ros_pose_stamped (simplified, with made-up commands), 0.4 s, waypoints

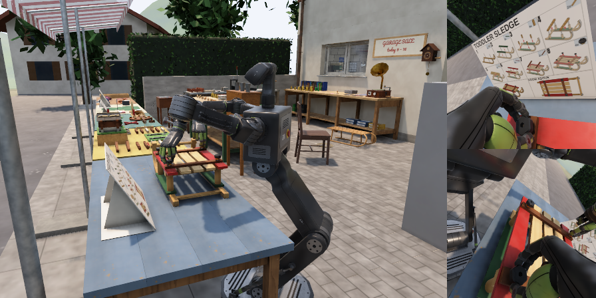R 411 -39 181, 1 0 -100, -58 82 0, 25, tips 14 26 124, 23 67 125, 6 66 125, -10 40 63, -21 39 57. L 399 306 182, 0 -2 -100, -14 -99 2, 24, tips 16 -28 124, 24 -67 125, 5 -67 125, -10 -40 62, -21 -40 56. Base. Camera -390 1444 592, 40 -88 -25, -91 -41 0
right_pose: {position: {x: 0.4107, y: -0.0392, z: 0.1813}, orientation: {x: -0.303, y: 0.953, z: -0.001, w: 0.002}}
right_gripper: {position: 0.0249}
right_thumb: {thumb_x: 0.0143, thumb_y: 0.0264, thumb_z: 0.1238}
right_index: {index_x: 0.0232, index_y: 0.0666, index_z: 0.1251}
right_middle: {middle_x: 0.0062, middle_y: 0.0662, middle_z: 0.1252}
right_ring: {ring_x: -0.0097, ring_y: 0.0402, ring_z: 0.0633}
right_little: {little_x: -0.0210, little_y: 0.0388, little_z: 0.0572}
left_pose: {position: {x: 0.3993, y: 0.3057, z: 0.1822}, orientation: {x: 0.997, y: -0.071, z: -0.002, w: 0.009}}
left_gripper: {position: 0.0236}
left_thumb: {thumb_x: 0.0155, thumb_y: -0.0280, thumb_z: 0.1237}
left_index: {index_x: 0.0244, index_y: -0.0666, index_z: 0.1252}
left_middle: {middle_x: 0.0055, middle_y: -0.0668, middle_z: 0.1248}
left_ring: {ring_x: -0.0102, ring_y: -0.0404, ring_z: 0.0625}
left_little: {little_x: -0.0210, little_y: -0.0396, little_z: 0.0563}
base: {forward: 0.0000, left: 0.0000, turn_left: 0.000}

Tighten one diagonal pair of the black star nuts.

right_pose: {position: {x: 0.4106, y: -0.0401, z: 0.1815}, orientation: {x: 0.034, y: 0.999, z: -0.002, w: 0.005}}
right_gripper: {position: 0.0093}
right_thumb: {thumb_x: 0.0194, thumb_y: 0.0627, thumb_z: 0.1091}
right_index: {index_x: 0.0214, index_y: 0.0477, index_z: 0.1192}
right_middle: {middle_x: 0.0056, middle_y: 0.0481, middle_z: 0.1172}
right_ring: {ring_x: -0.0096, ring_y: 0.0401, ring_z: 0.0586}
right_little: {little_x: -0.0200, little_y: 0.0398, little_z: 0.0542}
left_pose: {position: {x: 0.3988, y: 0.3051, z: 0.1821}, orientation: {x: 0.893, y: -0.450, z: 0.002, w: 0.010}}
left_gripper: {position: 0.0089}
left_thumb: {thumb_x: 0.0192, thumb_y: -0.0614, thumb_z: 0.1091}
left_index: {index_x: 0.0215, index_y: -0.0468, index_z: 0.1184}
left_middle: {middle_x: 0.0054, middle_y: -0.0489, middle_z: 0.1173}
left_ring: {ring_x: -0.0102, ring_y: -0.0415, ring_z: 0.0584}
left_little: {little_x: -0.0210, little_y: -0.0402, little_z: 0.0533}
base: {forward: 0.0002, left: 0.0000, turn_left: 0.000}
